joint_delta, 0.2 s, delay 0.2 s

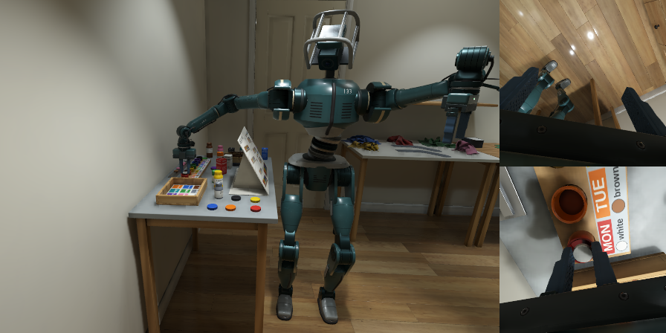R joints 97 133 -122 78 -89 62 -56, 1 -698 840, 1 -1 -100, -3 100 -1, 24. L joints 110 41 -95 76 102 -102 -100, 534 269 1161, 0 1 -100, 71 -71 0, 110. Torso joints 446. Base. Camera 1358 -257 1299, -95 -7 -29, -8 100 2

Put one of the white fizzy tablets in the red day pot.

R506495493491502497495496 B500500500
